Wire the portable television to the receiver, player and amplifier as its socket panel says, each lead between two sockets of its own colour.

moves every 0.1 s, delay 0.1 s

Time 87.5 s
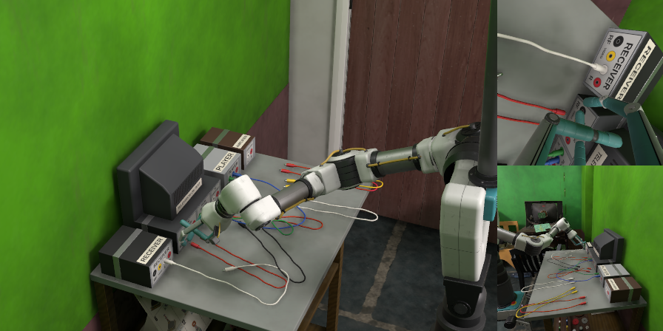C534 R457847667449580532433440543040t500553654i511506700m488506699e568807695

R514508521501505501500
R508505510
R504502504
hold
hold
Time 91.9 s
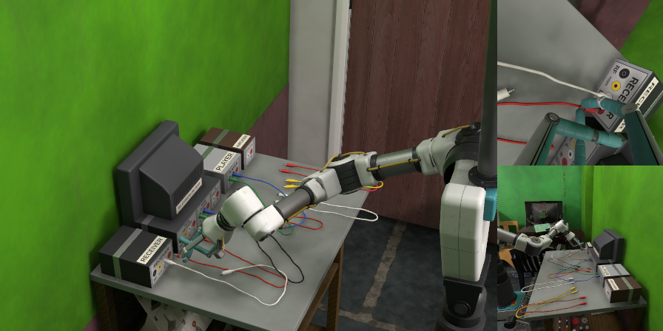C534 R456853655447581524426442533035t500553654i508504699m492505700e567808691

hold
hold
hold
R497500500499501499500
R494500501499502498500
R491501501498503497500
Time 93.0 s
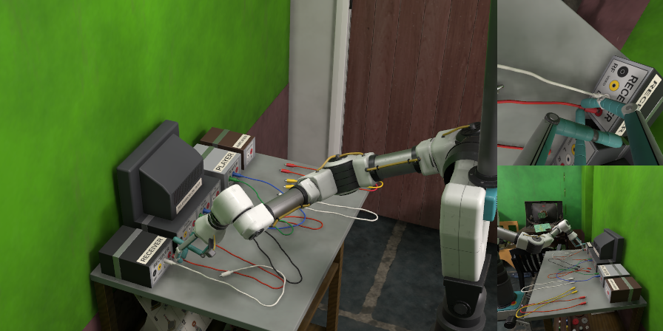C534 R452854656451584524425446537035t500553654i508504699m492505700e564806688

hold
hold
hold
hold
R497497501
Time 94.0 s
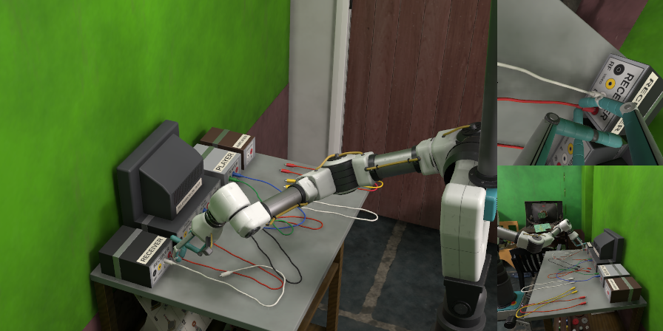C534 R451853656451584523425446537033t500553654i507500699m492501699e563805687

hold
hold
hold
hold
hold
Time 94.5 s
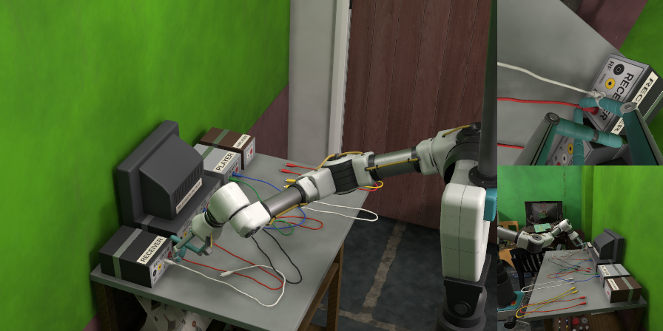C534 R451853657451584523425446537033t500553654i507500699m492501699e563805687

hold
Ri487500495m513498495
Ri483501494m518498493
Ri479502493m520501493
Ri479502493m521502493
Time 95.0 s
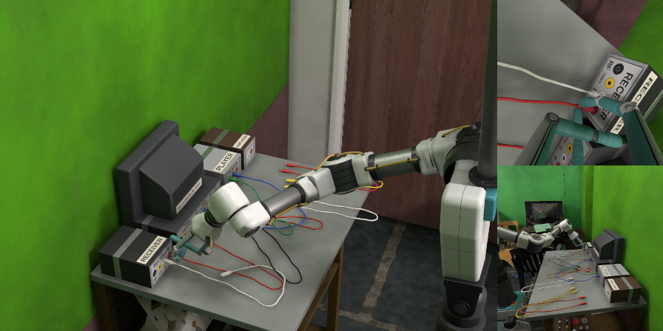C534 R450853657451584523425446537033t500553654i507499698m492500698e563805687

hold
Ri483501495m516501495
hold
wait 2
R494497503
R488496506
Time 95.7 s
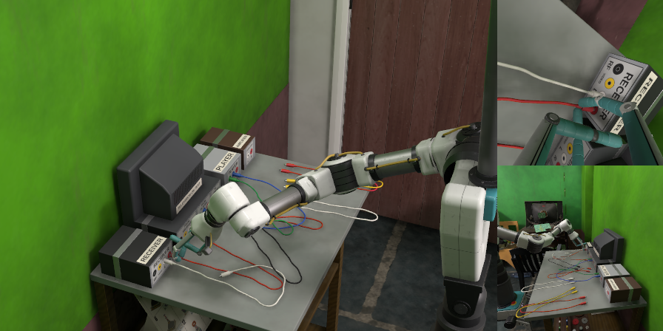C534 R450853657451584523425446537033t500553654i507499698m492500698e563805687

R483495508
R482495509i486506497m516505496
R485496508i488512499m515510498
R491498505i489514499m515512498
R498498502
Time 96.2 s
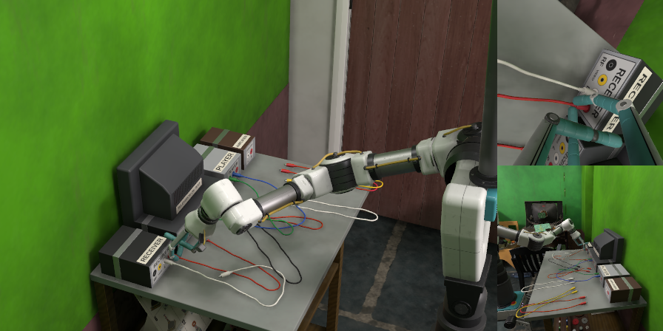C534 R446852658452585523424447538039t500553654i506490696m491491696e561803684

R504499499
R507500497e503502505
R508500496e503502505
R506499496
hold
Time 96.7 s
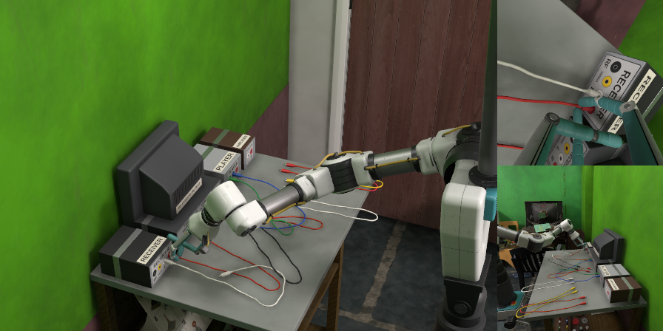C534 R449853657451584524425446537033t500553654i508500699m492501698e562804686

hold
R500497499i487503496m514502496
Ri486502496
Ri485502495
Ri507504500m493504500
Ri510506500m490506500
Ri513508500m487508500
Ri506504500m494504500
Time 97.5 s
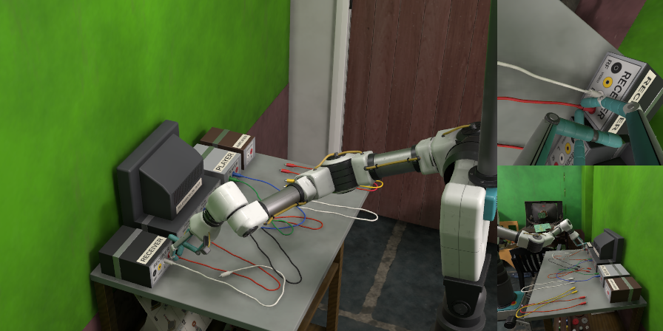C534 R449852657451584524425446537040t500553654i512505698m488506699e563804687

Ri497500500m503499500
Ri491496501m507497500
Ri493497501m506497501
Ri497499501m504498501
hold
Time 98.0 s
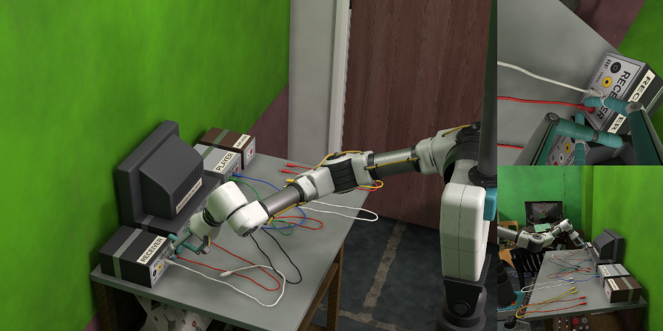C534 R449852657451584524425446537043t500553654i512506699m486507699e563804687

Rm501500500
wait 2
R503492498
R507485500501501500500
R516481511501504501500
R525482526502507502500
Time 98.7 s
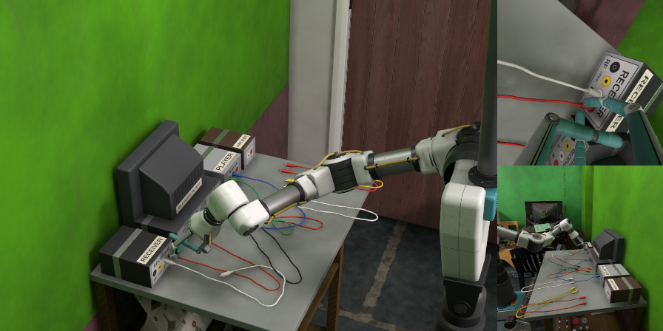C534 R450851657451584524425445537040t500553654i511506700m488506700e563804687

R532488541502510503500e520508534
R535495549503513504500e524511536
R534502550503513504500e526513534
R531508545503512504500e526513529
R524510534i501500500
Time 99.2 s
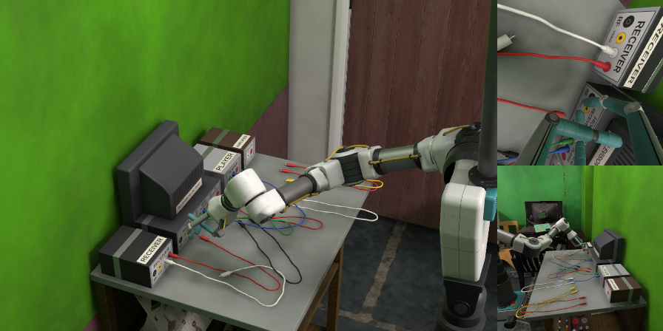C534 R462846674451581533434441546040t500553654i511506700m488506700e571808700

R517509522502505501500
R510506511501502500500
hold
hold
hold
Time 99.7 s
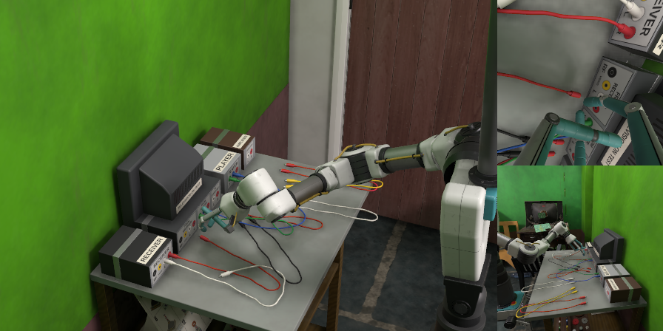C534 R469850684452579538438439549040t500553654i512506700m488506700e578811707

hold
R500505499
R500512499
R500522499
R500528499
R500526499
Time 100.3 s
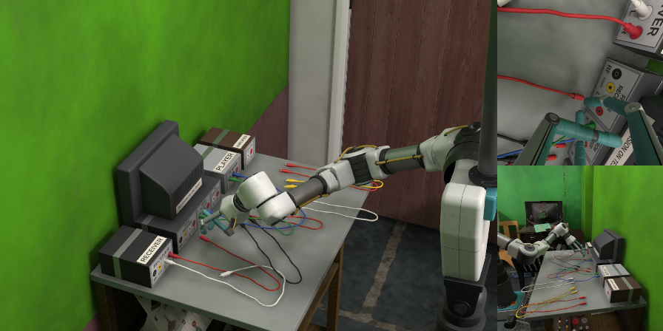C534 R469854685452579539438439549040t500553654i512506700m488506700e579812706

R500519499
R501510499
hold
hold
hold
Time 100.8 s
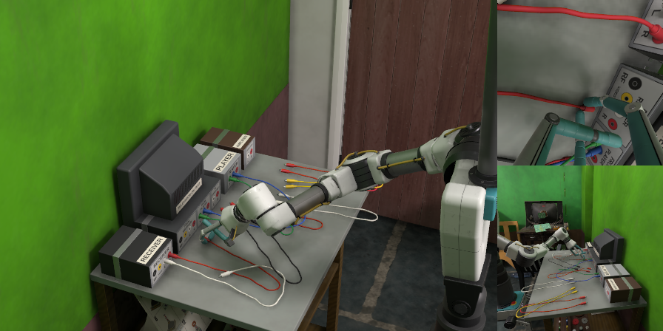C534 R469862685452579539438439549040t500553654i512506700m488506700e580816705

Ri492496498m507496498
hold
Ri493496498m507496498
Ri492496498m507497499
Ri491497497
R500499499500501500500i490497497m509498498
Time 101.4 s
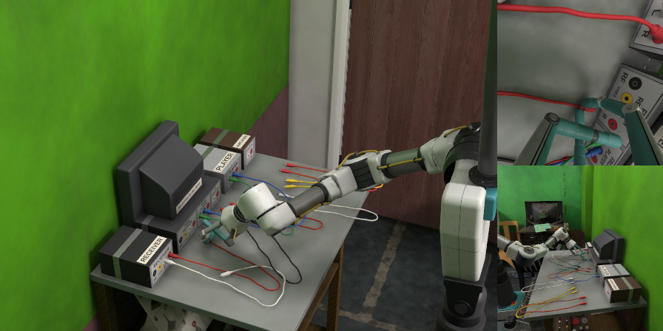C534 R469862685452579539438439549035t500553654i508503699m492504699e580816705

Ri488498496m511498496
Rm512499496
Ri487499496m513500496
hold
hold
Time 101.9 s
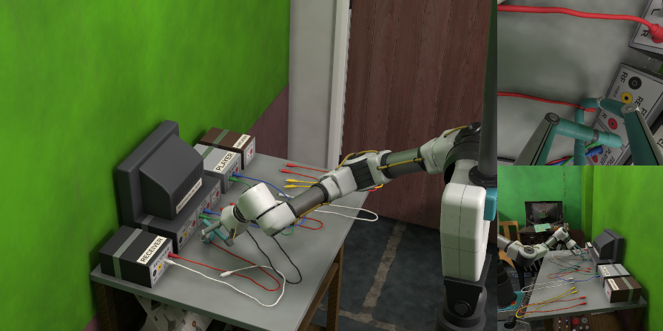C534 R469862685452579539439439550034t500553654i508503699m492503700e580816705

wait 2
R501498499
R501497499
R501496499
R503492498500498500500
R505488498500496500500e503494510
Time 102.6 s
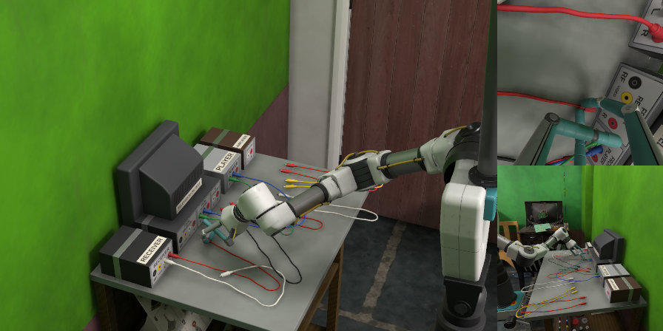C534 R469861685453579539439439550035t500553654i508504700m492504700e580816705

R509483499500491499500
R511481502500486499500
R509481508499483498500
R506484513499483498500
R501488514499487498500
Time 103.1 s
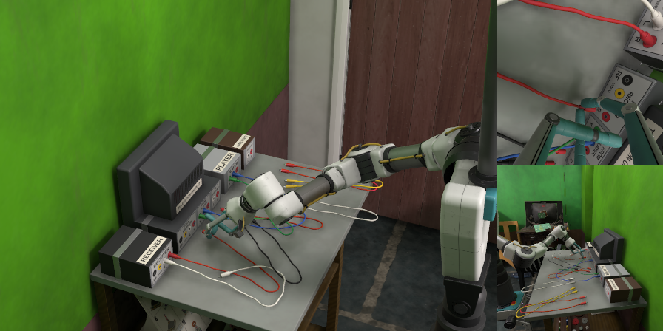C534 R472855685448580531432440541035t500553654i508504700m492504700e584813712

R497493511499492499500
R496496507
hold
hold
hold
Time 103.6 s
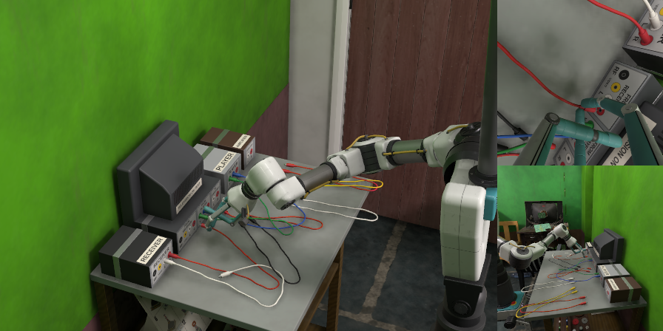C534 R471853689446581524426441533035t500553654i508504700m492504700e587810718

R497498500500500498500
R494498502499500496500
R491498503498500495500
R491499503498500495500
R492498503498500496500
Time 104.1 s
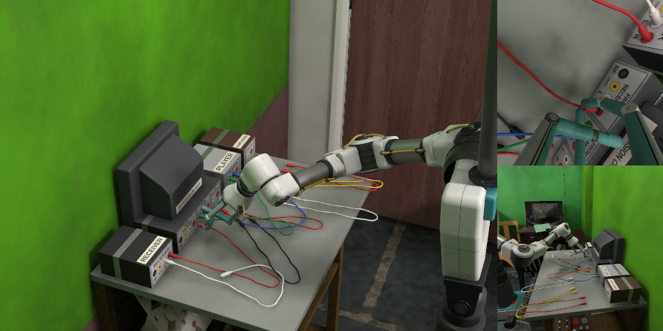C534 R469853690450583523424445534035t500553654i508504700m492504700e585808717

R494498502
R495498501
R497499500
R498499500
hold
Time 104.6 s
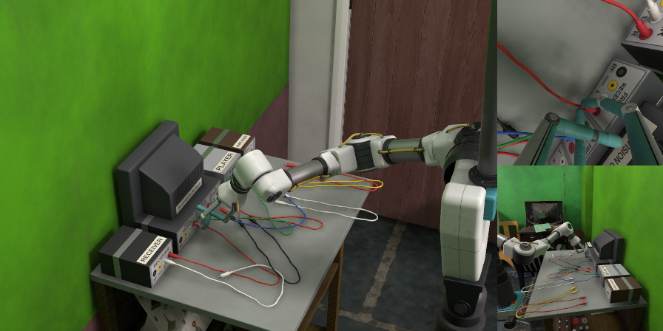C534 R467853691452585521422448535034t500553654i508503700m492504700e583807715

hold
hold
R498498500
R496498501
Re498496501
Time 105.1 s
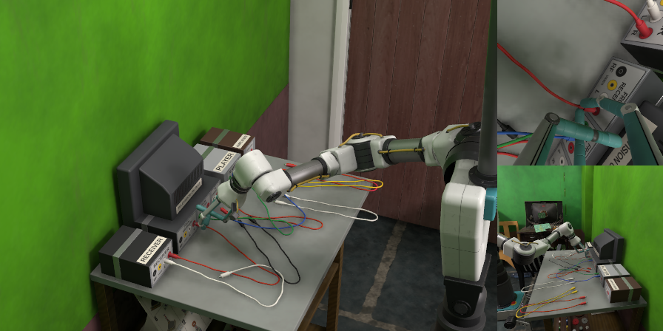C534 R467853691452585521422448535034t500553654i507502699m492503700e582807715

Ri488501496m512501496
Rm512502497
Rm512503497
hold
hold
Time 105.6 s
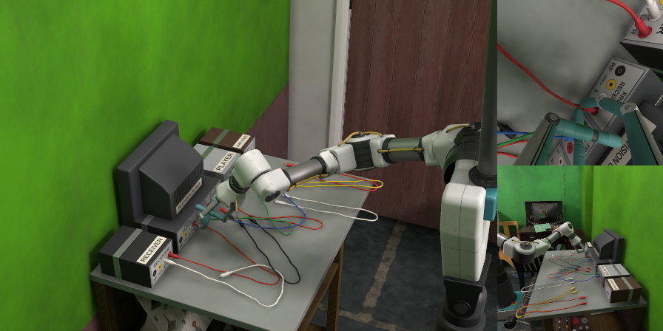C534 R466853692452585521422448535033t500553654i507501699m492502699e582806715

Ri488498495m513497495
Ri485499494m517497493
Ri481499493m519498493
Ri479502493m520501493
Rm521502493
hold
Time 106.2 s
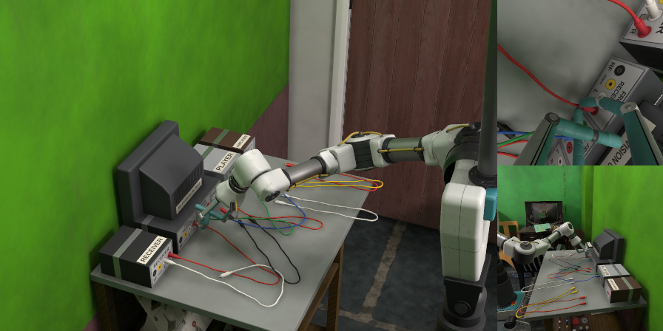C534 R466853692452585521422448535033t500553654i508501699m492501699e582806715

hold
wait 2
R494497502
R489496505
R484495507
R483495508i480505494m520505494
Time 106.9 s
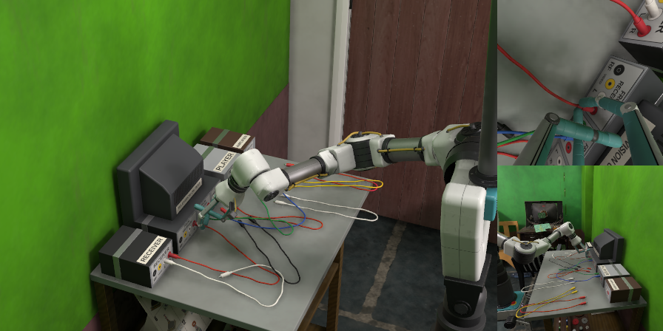C534 R465853692452585521422448535033t500553654i507499698m492500698e581805715

R485496506i481508495m520508495
R490496504i482511496m518511496
R498497501
R504498498
R508499496
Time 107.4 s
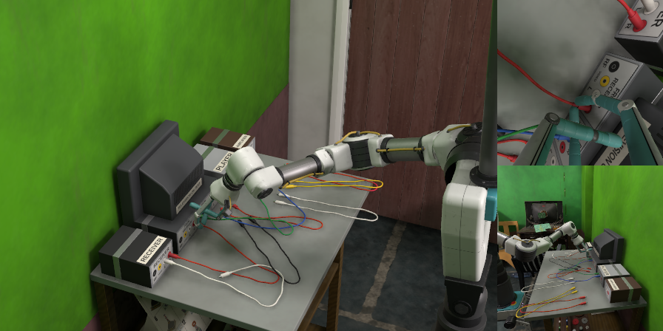C534 R462852693453586521422449535036t500553654i507493697m492494697e579804714

R509499495
hold
R503498498
hold
R501497499
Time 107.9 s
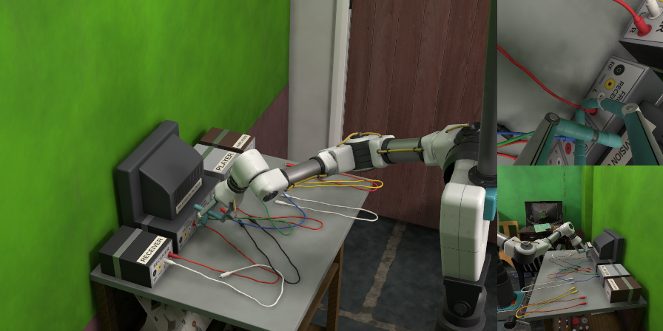C534 R465853692452585521422448535034t500553654i507504699m492505699e581806715

hold
hold
Ri507504500m496502500
Ri510506500m495503500
Ri513507499m493504500
Ri506503500m496502500
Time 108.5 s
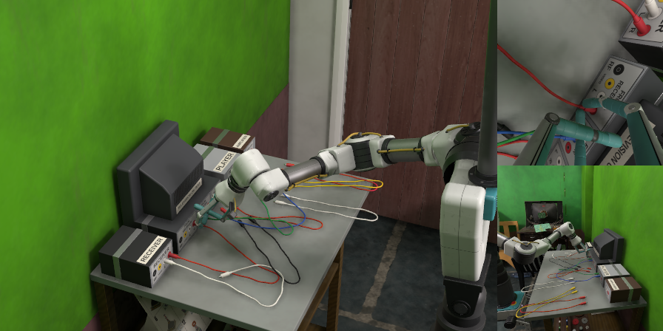C534 R465853692452585521422448535037t500553654i509506699m492505699e582806715

Ri497498500m500499500
Ri493496501m502498500
hold
hold
hold
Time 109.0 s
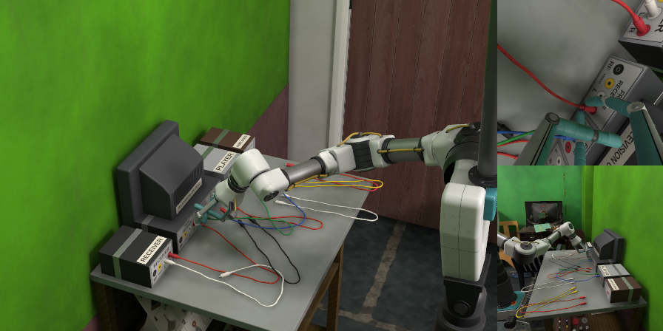C534 R465853692452585521422447535042t500553654i513507699m488507699e582806715

R503492498
R506485495
R512480485500495501500e505494509
R518481475500489502500
R521487470500483502500
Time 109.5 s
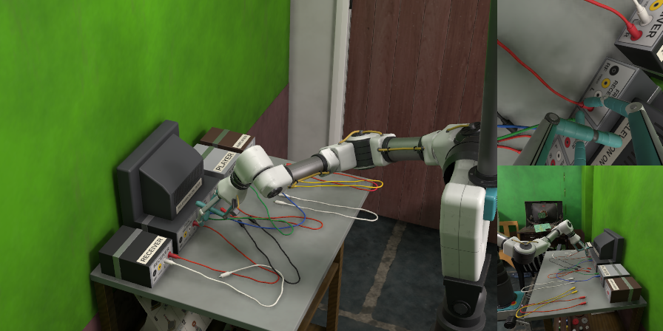C534 R467848689451585520422447533041t500553654i512507699m488507699e582805716

R521493469500480502500
R518497471500478502500
R516499473500477503500
R515499474500477503500
R515500475500477503500
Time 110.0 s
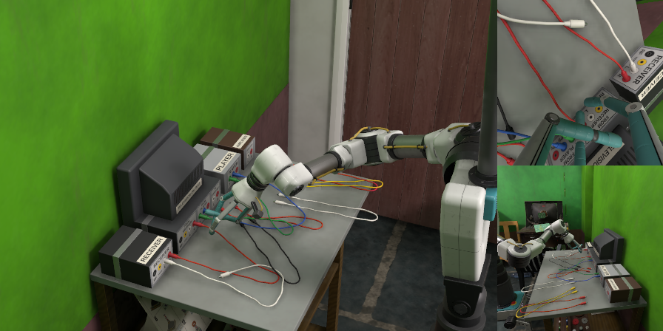C534 R475846676444583504418444508041t500553654i512507699m488507699e589805722

R514499475500478502500
R514500475500478502500e513495512
R513500474500478502500
R514501473499477503500
R515505469499478503500
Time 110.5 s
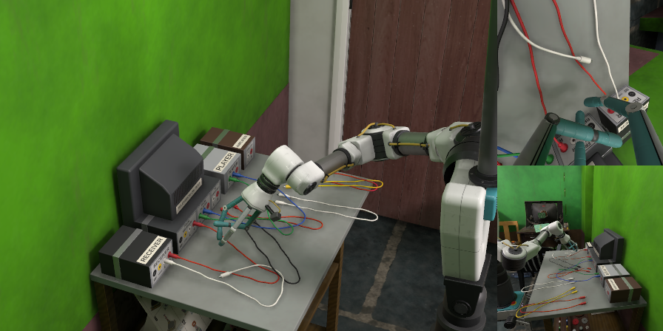C534 R480846665443581486422441481041t500553654i512507699m488507699e595805727

R516508468499480502500
R514509471500486501500
R511508478500492501500
R507506486
hold
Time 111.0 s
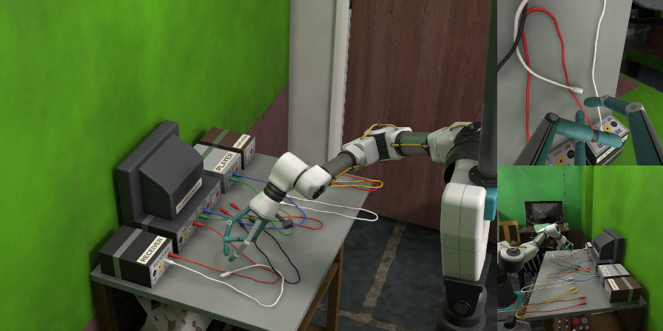C534 R486849653445579472429439465041t500553654i512507699m488507699e597806728

hold
hold
hold
Ri503502500m496502500
hold
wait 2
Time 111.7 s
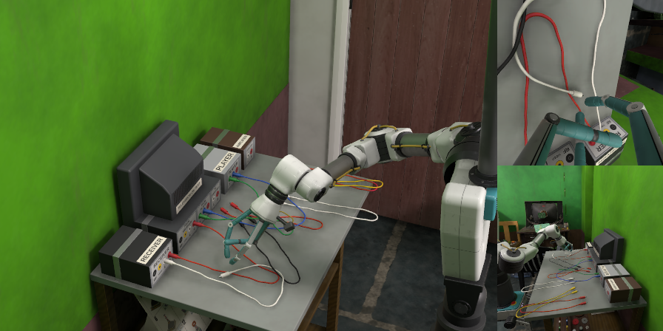C534 R486850652445579472430438464045t500553654i514508699m485508699e598807727

Ri501500500
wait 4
R498502499
R496505499
R497513499500499500500
R498520499
R500524499
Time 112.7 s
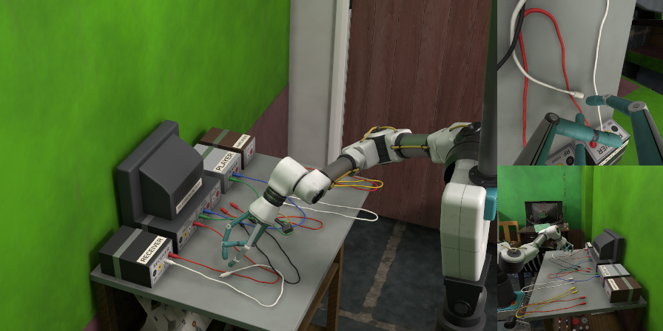C534 R485853652445579472430438464047t500553654i515509700m484509699e597808727

R501523498
R502518498
R503512496
hold
hold
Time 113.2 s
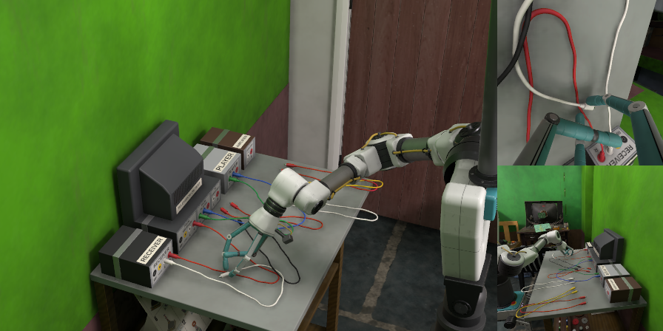C534 R486861651445579471430438464047t500553654i515509700m484509699e599812725

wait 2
Ri494497499m506497500
hold
Ri494497499m506497500
Ri494496499m506496499
Ri494496499m507496499
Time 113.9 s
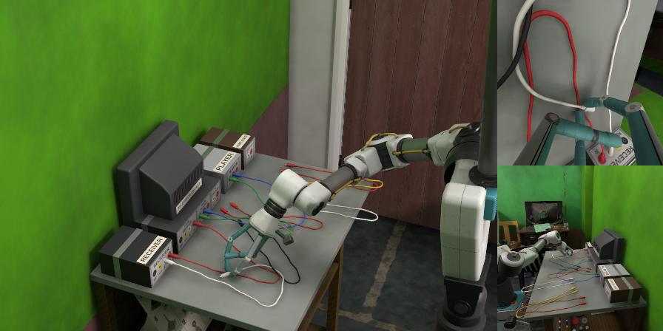C534 R486862651445579472430438464038t500553654i510506699m490506699e599812725

Ri494496499
Ri494497499m508497498
Ri492498499m510496497
Ri491498498m511497496
Ri489498496m511497496
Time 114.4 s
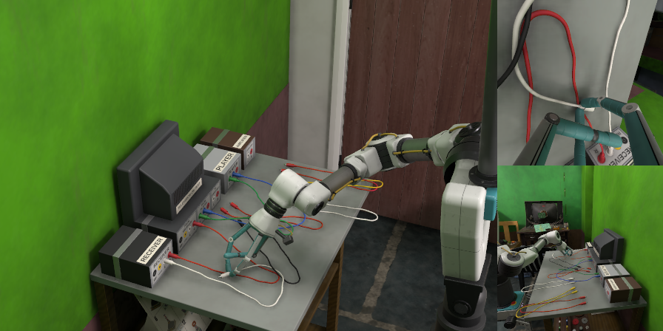C534 R486861651445579471430438464035t500553654i508503700m492504700e599812725

Ri488498496m512498496
Ri488499496
hold
hold
hold
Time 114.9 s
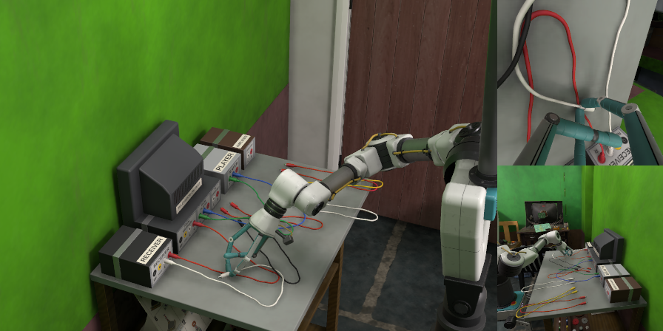C534 R486861651445579472430438464035t500553654i508504700m492504700e599812725

R500499499
R500498499
R500496499
R500490499
R500482499500501500500
R499471501500506500500e494488503
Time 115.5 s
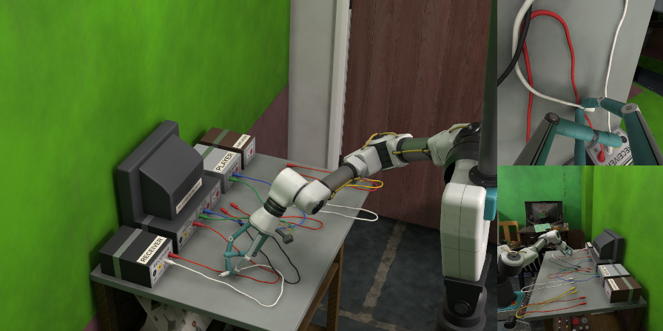C534 R486860651445579472430438464035t500553654i508504700m492504700e599812725

R498465505500513500500
R494470512501518500500
R492479517501521500500
R490489520500523500500
R489495520500523500500
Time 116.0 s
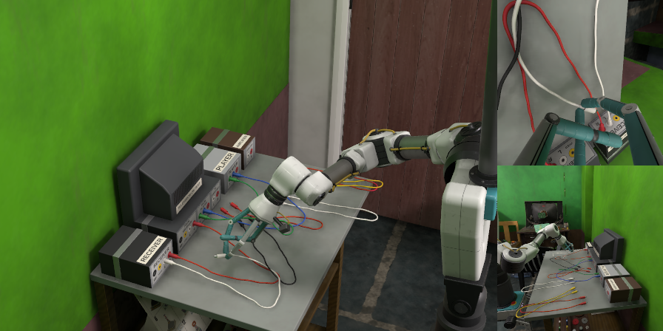C534 R484849656441579482424439477034t500553654i508504700m492504700e596809725

R489498520500524500500
R489498520501523500500
R489499520501523500500
R489499520501523500500
R487499521500524500500e486502487
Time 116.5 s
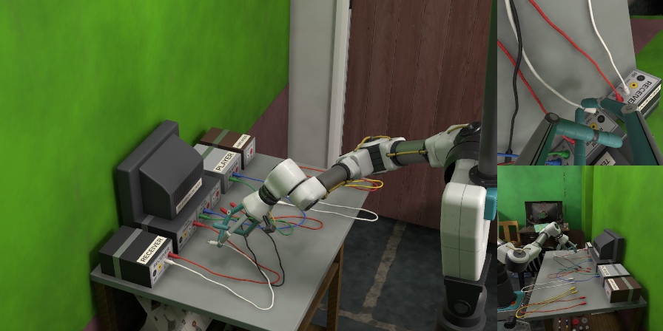C534 R478848667439579505421439506034t500553654i508504700m492504700e592812720

R486500523500523500500
R482503527501521500500
R480507527501517500500
R482509523501511500500
R486509516
